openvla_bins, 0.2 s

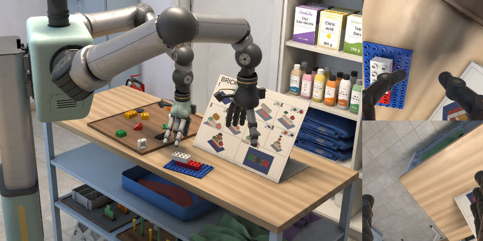R 188 31 1683, -1 92 39, -28 -38 88, 126, tips 0 -75 145, 23 74 147, 0 74 147, -23 74 147. L 3 57 2119, -2 92 39, 42 -35 84, 42, tips 0 31 145, 23 -98 133, 0 -29 146, -23 -99 133. Base. Camera 1835, 1 -92 -39

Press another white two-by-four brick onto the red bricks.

128 128 128 128 128 128 255 128 128 128 128 128 128 128 128 128 128 128 128 125 113 161 128 114 122 86 128 128 128 128 127 127 128 128 128 128 127 127 128 128 128
